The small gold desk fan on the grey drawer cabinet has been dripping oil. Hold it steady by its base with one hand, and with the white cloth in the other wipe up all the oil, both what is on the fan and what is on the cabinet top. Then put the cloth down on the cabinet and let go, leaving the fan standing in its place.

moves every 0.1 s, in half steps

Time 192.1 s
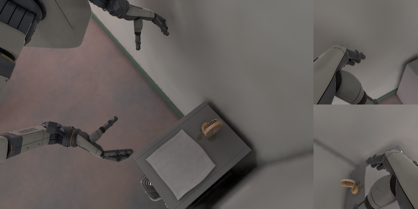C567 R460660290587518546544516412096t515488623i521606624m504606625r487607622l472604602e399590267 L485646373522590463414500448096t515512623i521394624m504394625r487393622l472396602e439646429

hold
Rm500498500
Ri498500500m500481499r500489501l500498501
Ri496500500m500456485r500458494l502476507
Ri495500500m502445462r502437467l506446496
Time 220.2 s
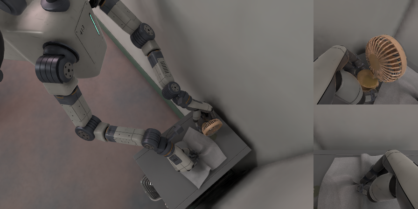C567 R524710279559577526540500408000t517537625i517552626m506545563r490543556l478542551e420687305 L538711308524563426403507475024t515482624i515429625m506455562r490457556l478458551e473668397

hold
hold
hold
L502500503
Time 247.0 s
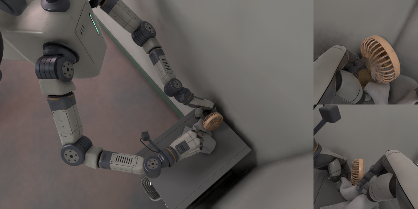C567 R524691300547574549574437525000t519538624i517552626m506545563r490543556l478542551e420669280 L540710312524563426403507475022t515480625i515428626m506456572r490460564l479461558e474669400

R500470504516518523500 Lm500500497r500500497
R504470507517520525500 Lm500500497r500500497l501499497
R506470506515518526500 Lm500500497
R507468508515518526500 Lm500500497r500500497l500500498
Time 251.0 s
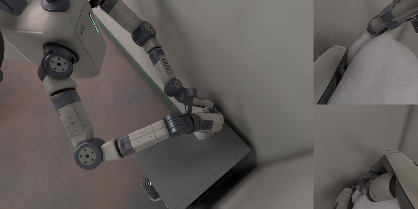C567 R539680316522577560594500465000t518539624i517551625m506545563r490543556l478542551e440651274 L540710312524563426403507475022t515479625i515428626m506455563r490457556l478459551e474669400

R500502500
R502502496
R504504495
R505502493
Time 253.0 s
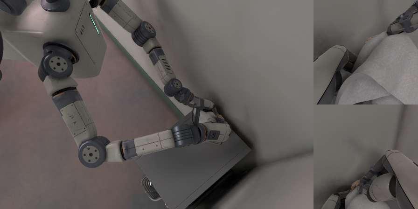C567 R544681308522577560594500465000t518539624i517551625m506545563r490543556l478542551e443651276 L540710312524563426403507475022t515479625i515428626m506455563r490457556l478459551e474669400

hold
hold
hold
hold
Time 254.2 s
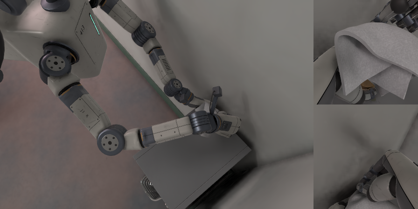C567 R551685314511584554593510465000t518539624i517551625m506545563r490543556l478542551e456650284 L540710312524563426403507475022t515479625i515428626m506455563r490457556l478459551e474669400

R510516517495500507500
R495506519
R484492512502500496500
R476484498506500490500
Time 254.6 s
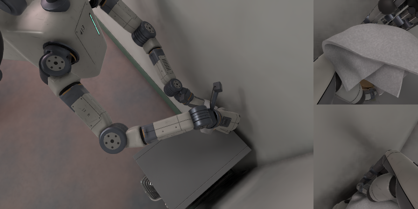C567 R550686317510584553593511465000t518539624i517551625m506545563r490543556l478542551e457651285 L540710312524563426403507475022t515479625i515428626m506455563r490457556l478459551e474669400

R472482488508500486500
R473484486509500488500
R470486485507500489500
R470490485508500486500t503534480i507467478
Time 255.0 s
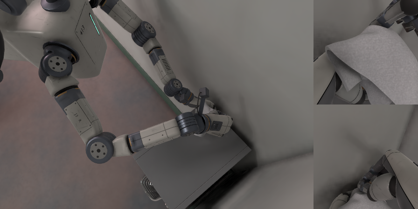C567 R545683314517580557594505465000t518542623i517549625m506545563r490543556l478542551e448652279 L540710312524563426403507475022t515479625i515428626m506455563r490457556l478459551e474669400

R469494483508500486500
R468498481507500489500
R468504481507500489500
R471506482509500488500
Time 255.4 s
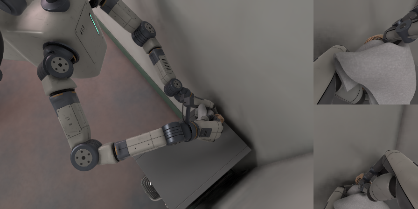C567 R538682310526574562593496465000t517542623i517550625m506545563r490543556l478542551e437652273 L540710312524563426403507475022t515479625i515428626m506455563r490457556l478459551e474669400

R475510485507498489500
R479510487506498490500
R482508489505500493500
R486506492504502495500
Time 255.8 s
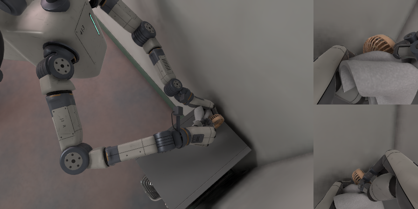C567 R533684307531569565593491465000t517542623i517550625m506545563r490543556l478542551e430651271 L540710312524563426403507475022t515479625i515428626m506455563r490457556l478459551e474669400

R493504495501500497500
hold
R501500502500500500500
R501500502
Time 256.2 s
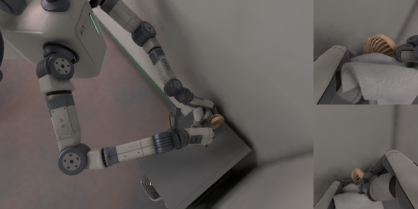C567 R533684307532569565593490465000t517542623i517550625m506545563r490543556l478542551e428651271 L540710312524563426403507475022t515479625i515428626m506455563r490457556l478459551e474669400

hold
hold
hold
hold
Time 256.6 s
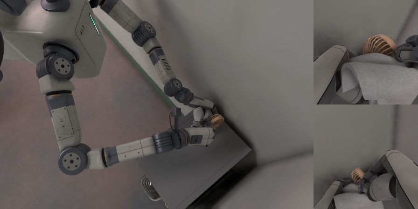C567 R533684307532569565593491465000t517542623i517550625m506545563r490543556l478542551e428651271 L540710312524563426403507475022t515479625i515428626m506455563r490457556l478459551e474669400

hold
R493508504502500499500
R489512509503500498500
R501502513501500502500
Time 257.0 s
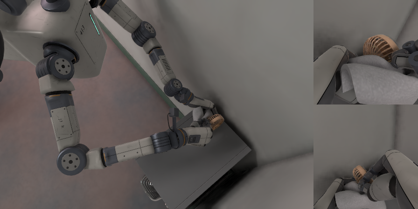C567 R532686308532568566593491464000t517542623i517550625m506545563r490543556l478542551e427652270 L540710312524563426403507475022t515479625i515428626m506455563r490457556l478459551e474669400

R516492519495498507500
R525488520493500511500
R529486518492500514500e546496512
R532490519491500517500
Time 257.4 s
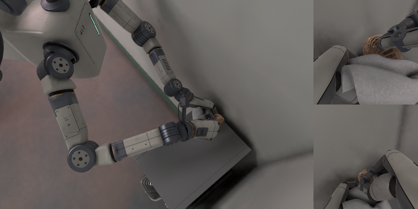C567 R537683313525574562594497465000t517542623i517550625m506545563r490543556l478542551e435652273 L540710312524563426403507475022t515479625i515428626m506455563r490457556l478459551e474669400

R532494519492500514500
R532500519492500514500
R533506518492500514500
R532510516492500514500t503531483i507468480m500500499r500501499l500500499
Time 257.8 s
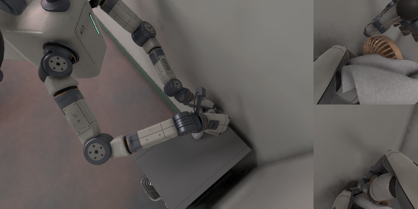C567 R544684317516580558594506465000t517542623i517550625m506545562r490543556l478542551e446652278 L540710312524563426403507475022t515479625i515428626m506455563r490457556l478459551e474669400

R528514516491500512500t501523488i505475486m500501497r500501498l500501498
R520512511493500508500t500514493i503484492r500501498
R509508504t499505497i502492497m500501498r500501498l500501498
R491496496503500494500t499499499i501500500l500500499
